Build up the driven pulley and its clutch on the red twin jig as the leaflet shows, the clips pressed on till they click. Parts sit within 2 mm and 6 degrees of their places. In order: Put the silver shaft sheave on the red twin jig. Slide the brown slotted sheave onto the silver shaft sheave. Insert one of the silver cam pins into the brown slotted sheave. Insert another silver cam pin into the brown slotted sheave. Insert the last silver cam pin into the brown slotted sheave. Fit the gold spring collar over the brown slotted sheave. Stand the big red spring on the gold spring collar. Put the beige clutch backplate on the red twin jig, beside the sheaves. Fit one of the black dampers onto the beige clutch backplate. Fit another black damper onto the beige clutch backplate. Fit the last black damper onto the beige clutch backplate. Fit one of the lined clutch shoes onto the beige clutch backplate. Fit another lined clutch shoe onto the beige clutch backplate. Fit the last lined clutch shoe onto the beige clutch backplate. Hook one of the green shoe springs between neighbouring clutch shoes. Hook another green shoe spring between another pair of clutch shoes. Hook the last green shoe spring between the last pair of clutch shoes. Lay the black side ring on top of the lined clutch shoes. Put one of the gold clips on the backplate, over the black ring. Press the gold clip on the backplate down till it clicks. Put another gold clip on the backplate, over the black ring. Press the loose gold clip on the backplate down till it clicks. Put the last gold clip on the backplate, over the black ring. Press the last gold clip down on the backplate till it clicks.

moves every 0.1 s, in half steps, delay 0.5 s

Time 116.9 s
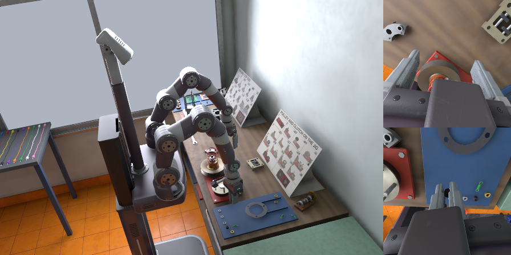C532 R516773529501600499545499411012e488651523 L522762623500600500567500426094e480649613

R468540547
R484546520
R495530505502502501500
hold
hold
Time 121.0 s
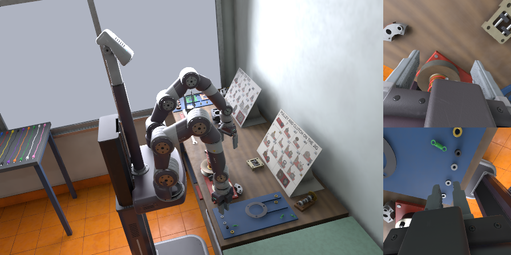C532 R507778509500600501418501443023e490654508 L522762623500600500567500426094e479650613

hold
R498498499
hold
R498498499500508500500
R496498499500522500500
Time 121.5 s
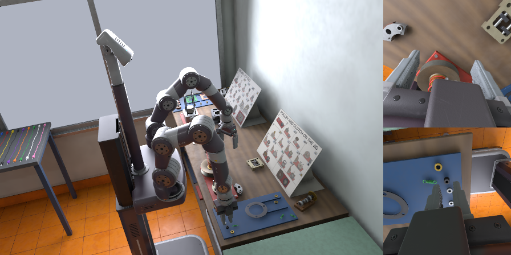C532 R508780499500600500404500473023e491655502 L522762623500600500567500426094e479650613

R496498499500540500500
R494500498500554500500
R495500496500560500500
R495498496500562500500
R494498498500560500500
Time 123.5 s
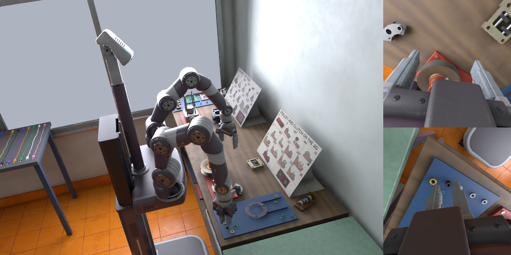C532 R507782497500600500418500557023e491657501 L522762623500600500567500426094e479650613

hold
hold
hold
R498494499
R497470503500498500500
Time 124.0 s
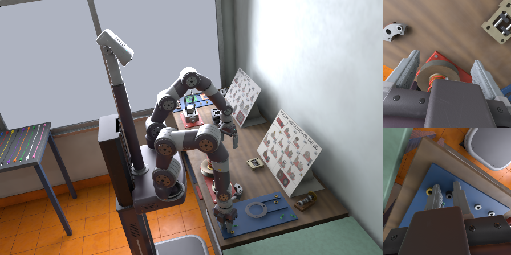C532 R507790497500600500418500557014e496664500 L522762623500600500567500426094e479650613

R499446510500490500500
R501440534500472500500
R500448558500454500500
R501464571500442500500
R502478575501440502500
R502484575501440502500
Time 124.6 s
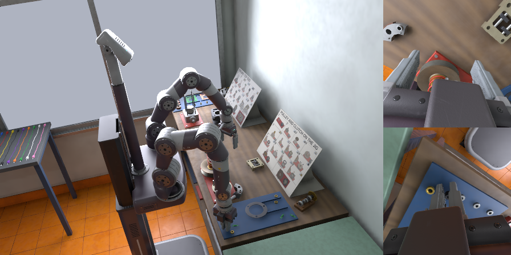C532 R507784498501600500416501554011e493659501 L522762622500600500567500426094e479650613

R502484575502438501500
R501484577504438501500
R501486577504438501500
R501486577502438501500
R502484575502438501500
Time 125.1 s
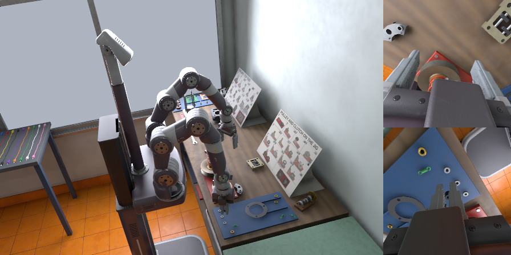C532 R507776514500600499401500513011e487651515 L522762623500600500567500426094e479650613

R502484575502438501500
R502486575502438501500
R502486575502438501500
R502484575502438501500
R502486575501438502500
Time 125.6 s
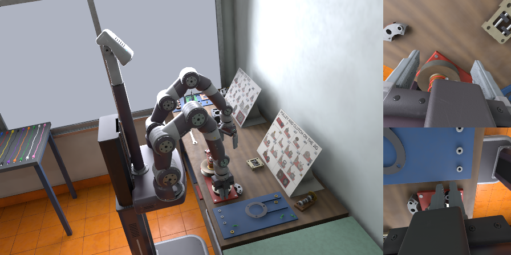C532 R508772534501600499410500456011e484650526 L522762623500600500567500426094e479650613

R502490575501438502500
R502510573502442501500
R502530567502446501500
R500544544502464501500
R499546518502484501500
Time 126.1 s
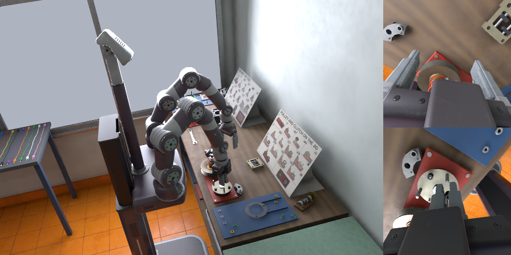C532 R509768555501600499448500414011e481650536 L522762623500600500567500426094e479650613

R497530503502494499500
R496510499
R498500499
hold
hold
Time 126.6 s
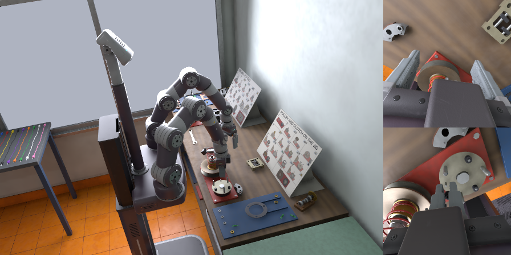C532 R509774570500600499489499401011e485658546 L522762623500600500567500426094e479650613

R498504499
R498510499
R498514499
R498512499
R498512499
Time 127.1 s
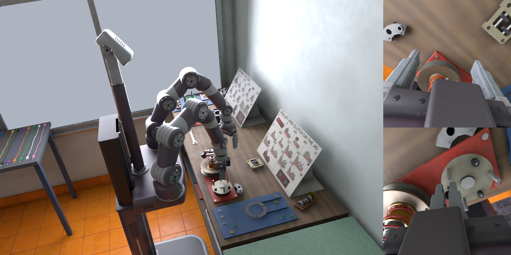C532 R509777571501600500491500400011e485659547 L522762623500600500567500426094e479650613

R498512499
R499512498
R499510498
hold
R498500499
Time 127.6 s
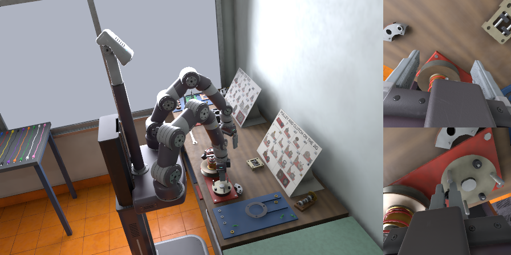C532 R509780571500600500491500400011e486661548 L522762623500600500567500426094e479650613

hold
hold
R498500499500500500510
R498500499500500500508
hold
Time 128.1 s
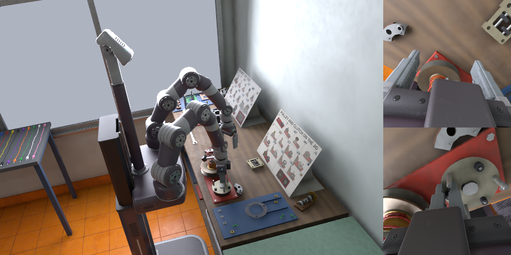C532 R509782571501600500491500400011e487663549 L522762623500600500567500426094e479650613

hold
R499484498
R499460498
R508440492
R524430482500502500500
R543448464499502502505
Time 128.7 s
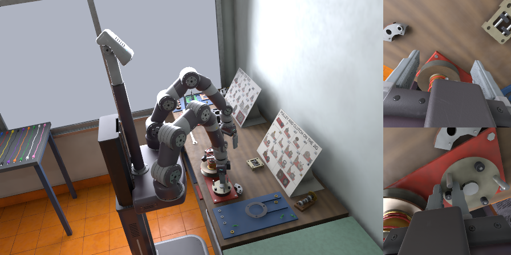C532 R509783571500600500491500400019e487663549 L522762623500600500567500426094e479650613

R562488449499504502500
R572518443
R570528443498504499500
R557524454498504499500
R538518467
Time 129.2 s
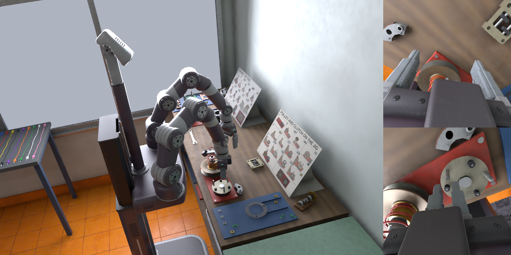C532 R513770568501600501490501401019e485654542 L522762623500600500567500426094e479650613

R520510481
R509504490
hold
hold
R498498499
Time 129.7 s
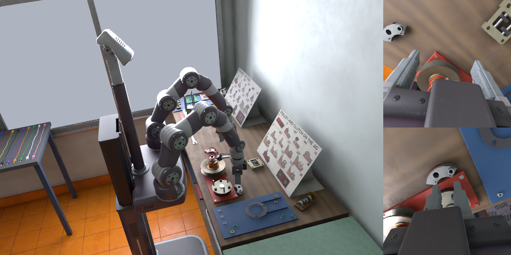C532 R531775555499600500487500401024e497660536 L522762623500600500567500426094e479649613

R498508499
R498526499
R498540499
R498548499
R498546499
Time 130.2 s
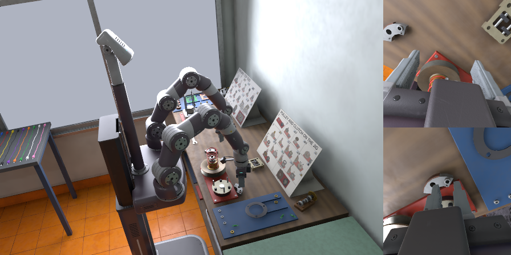C532 R532775554500600500487500401024e497660536 L522762623500600500567500426094e479650613

R498534499
R498518499
hold
R498500499501500498476
R498498499
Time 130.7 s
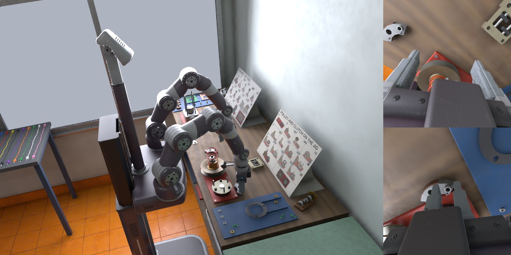C532 R532786554499600500487500401024e502668538 L522762623500600500567500426094e479650613

hold
hold
R498484499500502500500
R496458499500504500500
R487434496500514500500
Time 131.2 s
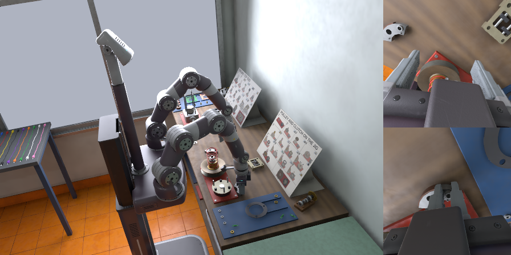C532 R532788554500600500487500401013e503670539 L522762623500600500567500426094e479649613

R469420493499532502500
R455422490499548502500
R449434488499556502500
R446442487499560502500
R446444487499560502500
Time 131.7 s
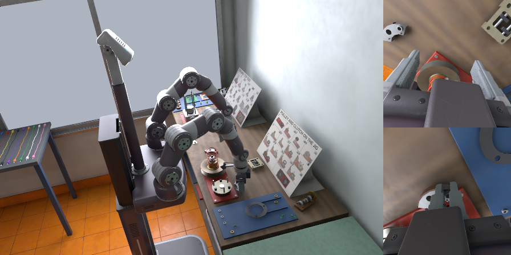C532 R531781554501600500482500402013e499664537 L522762623500600500567500426094e479650613

R447460487499558502500
R449490490500556500500
R463516492500542500500
R481532495500520500500
R492530498
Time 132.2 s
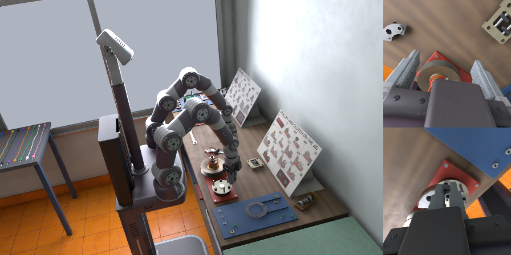C532 R518763550500600500436500423013e484648531 L522762623500600500567500426094e479650613

hold
R498500499
hold
hold
R499504498500498500500
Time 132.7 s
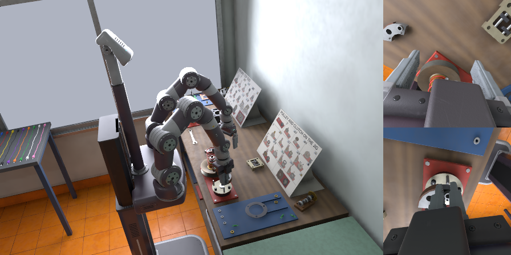C532 R510767549500600500416500445013e482649531 L522762623500600500567500426094e479650613

R501510498
R501512498500498500500
R500512500
R498512499
R498510499
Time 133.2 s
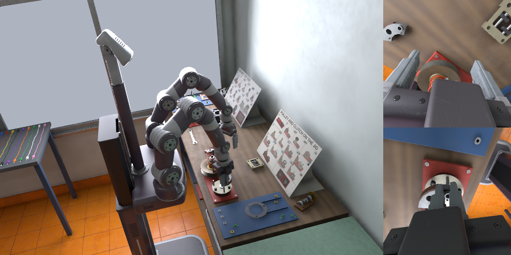C532 R510768548500600500417500445013e482649531 L522762623500600500567500426094e479650613

R498506499
hold
hold
hold
R498512499
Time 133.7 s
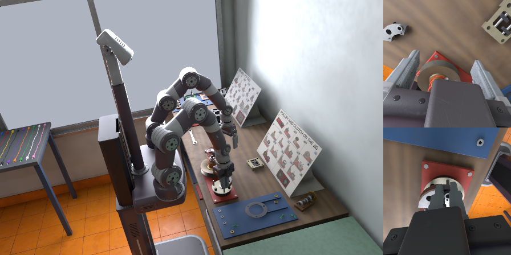C532 R511771548500600500417500444013e485651533 L522762623500600500567500426094e479650613

R498524499
R498524499
R498518499502498501500
R499514498
R499512498501498498500
hold
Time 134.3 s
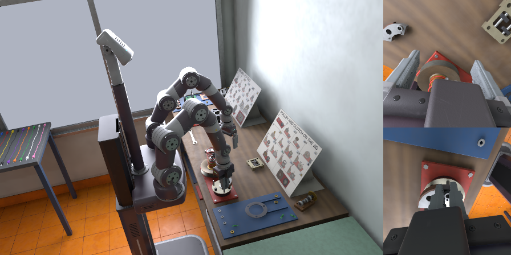C532 R510775548500600499417499444013e487654534 L522762623500600500567500426094e479650613

hold
hold
R498500499499500502510 L496504528500492500460
R498496499500500500508 L494510559501482498460
R498472499 L491514583501474498460
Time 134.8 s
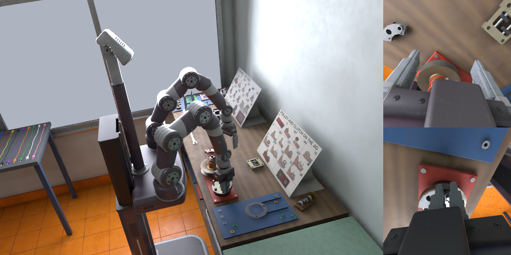C532 R511779548500600500418500443013e489656535 L522762623500600500567500426094e479650613

R495448495 L491516599502470501488
R478446469 L489516605502468501500
R458460441 L489516605502466501500
R445486422499500502500 L489516605502466501500
R439510414 L489516605502468499500
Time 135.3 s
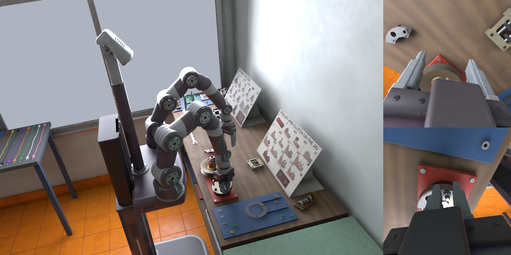C532 R510778548500600500418500443021e488655534 L521764631501600500573499432054e480651620

R439520414 L491518607502468499500
R443520422 L491516607502466501500
R455514440e492506469 L489516605502466501500e499526533
R470508458e494504478 L489516605502468499500
R483504479e499502489 L490516603502468499500
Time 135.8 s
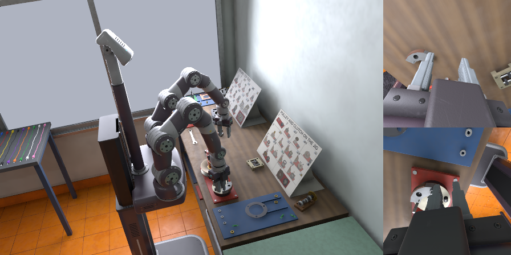C532 R500770533500600501418500443021e479647523 L518770662500600499591500460046e480659636

Re499500498 L491516597502470501500
L494512573502476501500
L495506546502484499500
L496500522
L498498506
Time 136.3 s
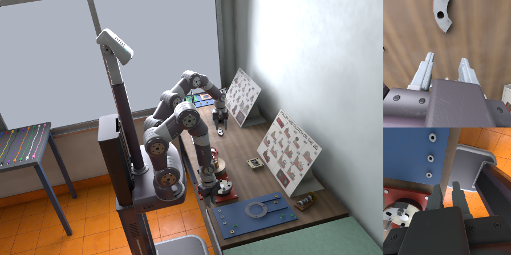C532 R491773519500600500418500443021e478648516 L516774687500600499599500486046e478671652

hold
hold
hold
hold
R499500496 L499496496
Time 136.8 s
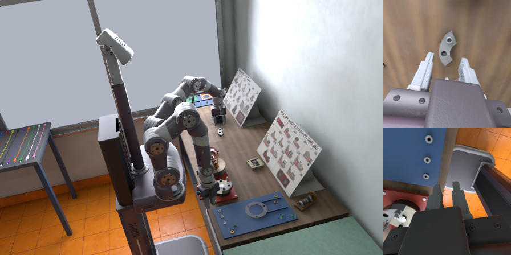C532 R490773519500600500418500443021e478648516 L514777702500600500600500502046e477679658

hold
hold
hold
L495518495
L493540494500498500500
L493556494
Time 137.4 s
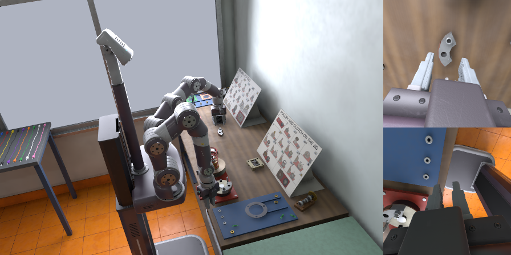C532 R490773519500600500418500443021e478648516 L514777702500600500600500501046e477679658

L493558494
L495548496
L499532498
L499516498
L499502498500500500460
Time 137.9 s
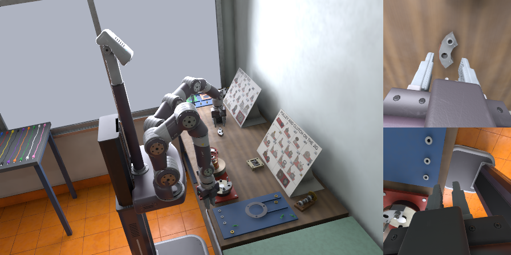C532 R490773519500600500418500443021e478648516 L514783701500600500600500502046e478683659

L499496498500500500460
L499496498500500500468
hold
L499492498
L500466494
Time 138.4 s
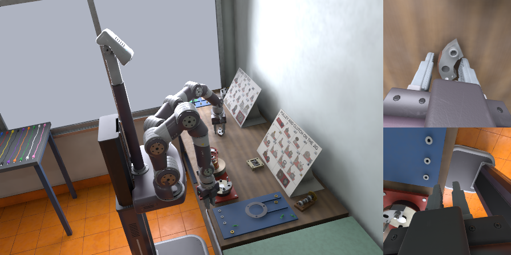C532 R490773519500600500418500443021e478648516 L513793700500600500600500502032e479689660

L502438484500506500500
L509428455500518500500
L513434423500528500500
L517446401500536500500
L519458393499540502500
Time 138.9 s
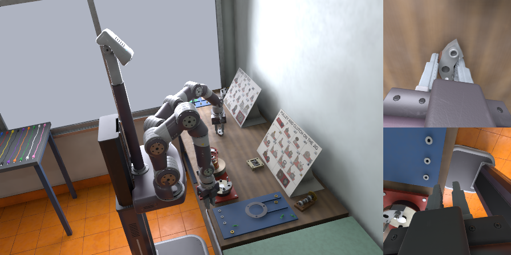C532 R491773519500600500418499443021e478648516 L513790700500600500600500502032e479686660

L520464391498540501500
L521466389498540501500
L516464390498542501500
R499498498 L514464390498542501500
L510464389498542499500
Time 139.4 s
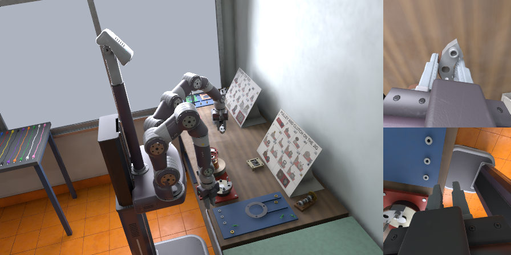C532 R490773519500600500418499443021e478648516 L518774678500600501596500472032e480668647

L505464387498542499500
L498464389498542501500
L493464390499544502500
L490464389500544500500
L485464390498542499500
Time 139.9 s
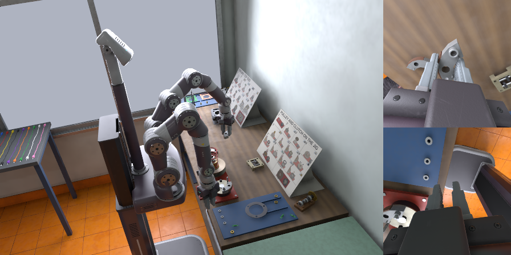C532 R491773519500600500418499443021e478648516 L523766652500600501581500441032e481657629

L480466393498542501500
L474466393498542501500
L470464392498542501500
L468464393498540501500
L463466394498540501500
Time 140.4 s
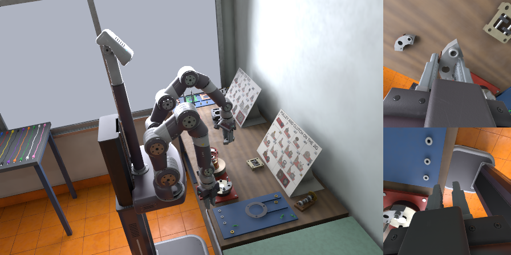C532 R491773519500600500418499443021e478648516 L521756619501600501549501413032e476647612

L461468396498542501500
L463474396498542501500
L466488399498540501500
L473530424498530501500
L484576454498518501500e544530460
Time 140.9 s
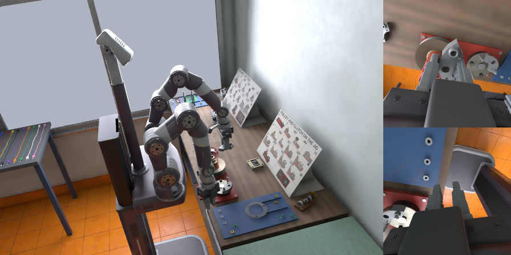C532 R491773519500600500418499443021e478648516 L515748594501600501517501401032e466640598

Re498500499 L493600479e562544463
L497600495e562552470
L498578499e547546480
L498548501e529530487
L498522501e514514496
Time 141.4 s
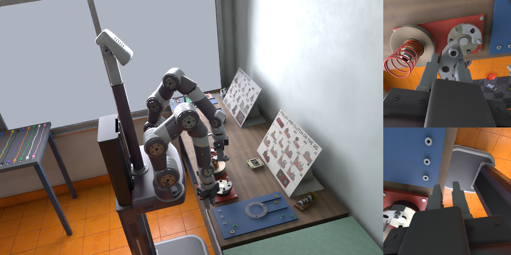C532 R490773519500600500418500443021e478648516 L508753572500600501487501401032e466641588

L498506499e504504499
Le501502498
hold
L498498501
hold
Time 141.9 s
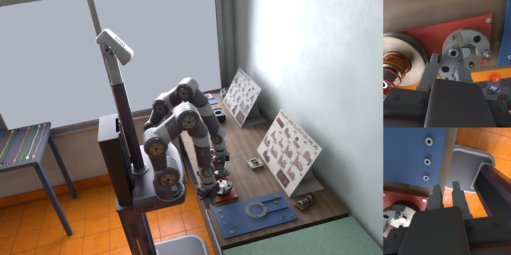C532 R491773519500600500418500443021e477648516 L508771571500600500486500401032e477651583

L497498503
L497500503
hold
L498498501
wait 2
L499504498500502500500
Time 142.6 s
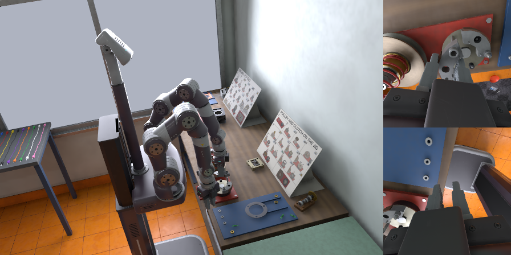C532 R491773519500600500418500443021e477648516 L508771572500600500486500401032e477651583

L501510496
L501512498
L498512499
L498512501
L498510501
hold
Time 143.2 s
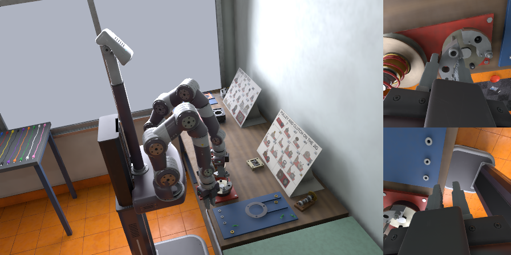C532 R491773519500600500418500443021e477648516 L508773571500600500485500401032e478652582

L498500499
hold
hold
L499512502
L498526501
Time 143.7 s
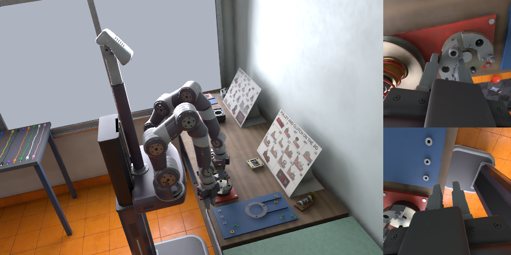C532 R491773519500600500418500443021e477648516 L508776571500600500485500401032e480654582

L498524499
L498518499500498500500
L498514501
L498512501
hold
hold
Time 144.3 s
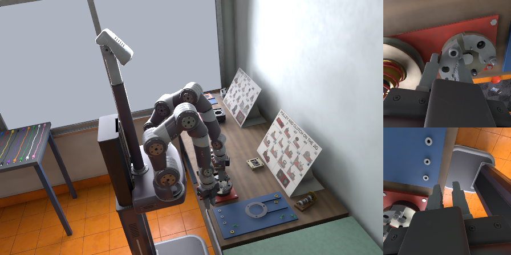C532 R491773519500600500418500443021e477648516 L508779571500600500485500401032e482657581

hold
R502500478 L498500501500498500510
R507502454 L498494501500498500508
R511504437e510506455 L498468499
R511504430500500500500e506508450 L501442502
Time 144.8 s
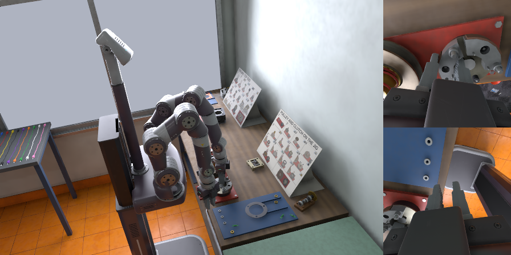C532 R491773519500600500418500443021e477648516 L508782571500600500486500401032e484660580

R508502442e499506460 L514430525500502500500
R504500462 L530434550500502500507
R503498482 L546462573500502500500
L556492588
L555508599502504501500
